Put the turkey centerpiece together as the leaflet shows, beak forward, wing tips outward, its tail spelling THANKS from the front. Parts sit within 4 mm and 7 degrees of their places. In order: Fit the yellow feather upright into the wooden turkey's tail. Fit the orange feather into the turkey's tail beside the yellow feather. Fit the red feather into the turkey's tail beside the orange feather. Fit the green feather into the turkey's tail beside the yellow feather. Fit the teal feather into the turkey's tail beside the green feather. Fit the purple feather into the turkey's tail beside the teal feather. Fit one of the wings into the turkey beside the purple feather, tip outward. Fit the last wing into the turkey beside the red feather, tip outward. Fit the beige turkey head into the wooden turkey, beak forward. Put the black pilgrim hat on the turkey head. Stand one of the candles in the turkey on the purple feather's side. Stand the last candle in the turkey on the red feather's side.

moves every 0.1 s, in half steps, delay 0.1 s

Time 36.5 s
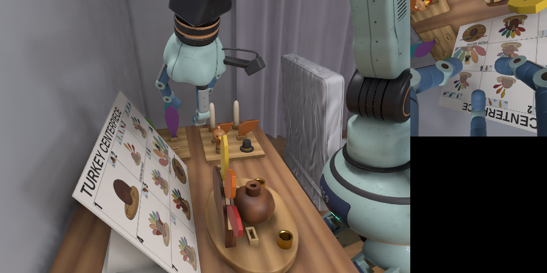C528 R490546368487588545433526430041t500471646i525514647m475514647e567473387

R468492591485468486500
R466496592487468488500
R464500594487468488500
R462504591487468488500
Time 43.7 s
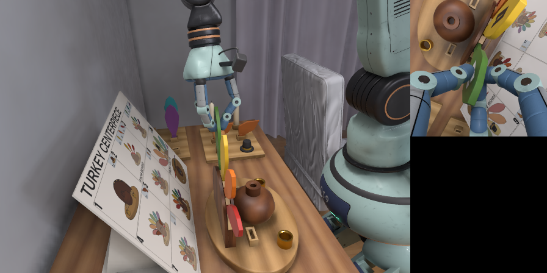C528 R501560373507598479401505488004t500487646i507504644m493504644e577469398

R500512497
R500512497
R500510497
R500510497t500516491i497490496
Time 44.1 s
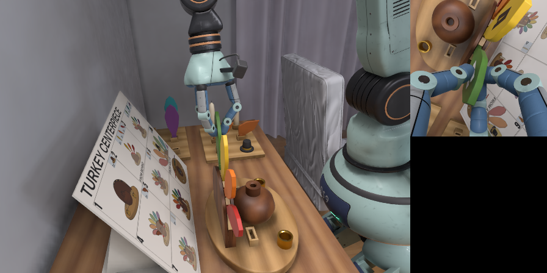C528 R501563372507598479401505488004t500487646i507504644m493504644e576469398

R500512497
R499510498
R500506500
hold
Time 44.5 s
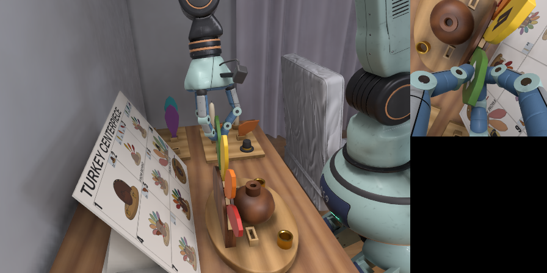C528 R501565372507598479401505488004t500487646i507504644m493504644e575469398

hold
Rt500515492i496492496m503493497
Rt500507496i498495498m501496498
R500502500t500499500i501500500m499500500
Rt500497500i502501500m498501500
Rt500496500i504502500m496502500
Rt500489500i514507501m488507501
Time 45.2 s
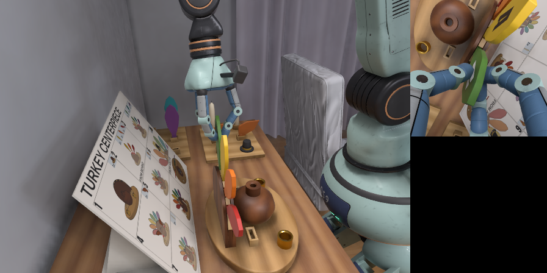C528 R501565372507598479401505488007t500484646i507505645m492505644e575469398

R500496500t500484500i517509502m484509502
R500474506t500490500
R499452517502504499500t500496500
R496436535503514500500
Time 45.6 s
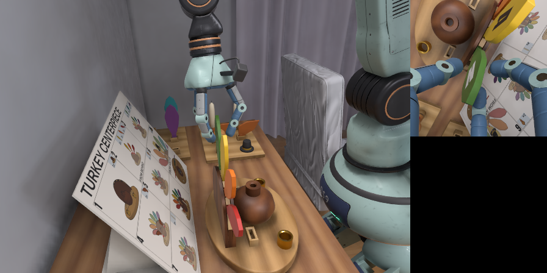C528 R501563372507598479401505488037t500471646i522513646m479513646e576469398

R490430553503526500500
R483438570506532500500
R475452582506534500500
R468466588504536502500
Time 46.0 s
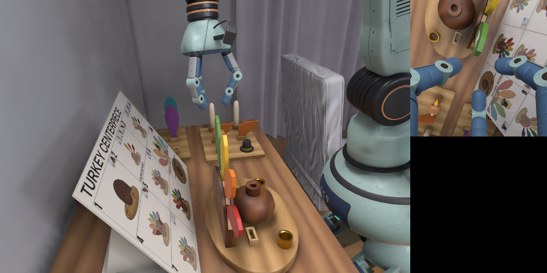C528 R499549383503598481400505505042t500471646i525514646m476515646e581468399

R466480592504536502500
R464494594504534502500
R464504597504536502500
R464514594504536502500
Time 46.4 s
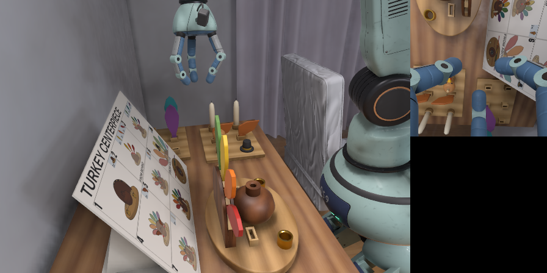C528 R491543403498598483405503532042t500471646i525514646m476515646e578469400

R464518594503536503500
R464524594503536503500
R466528592501536502500
R468532588501534502500
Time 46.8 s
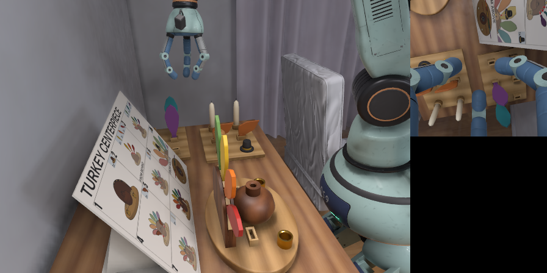C528 R483547424492599485417501556042t500471646i525514646m476515646e569471404

R468536588501534504500
R469538590501536504500
R471540589501536504500
R469542587500536506500
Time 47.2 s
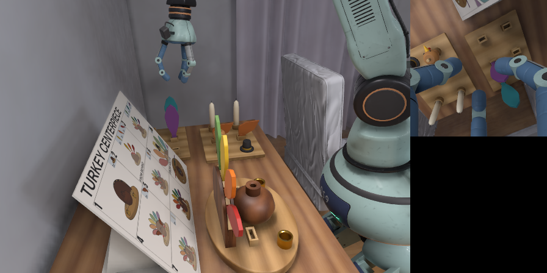C528 R476554444487598488435501576042t500471646i525514646m476515646e560476412

R471542586498534504500
R472546587498534504500
R474548586498536504500
R477546583497534505500
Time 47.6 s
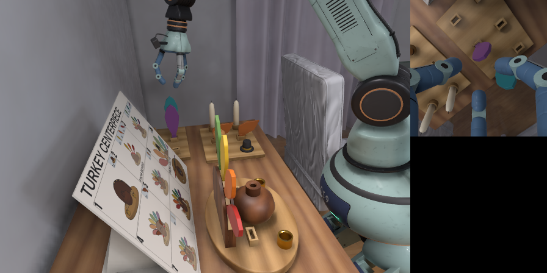C528 R469564463481598491457501590042t500471646i525514646m476515646e551483422

R477544580497532505500
R482540571498528504500
R487532556498520504500
R492518531500510503500
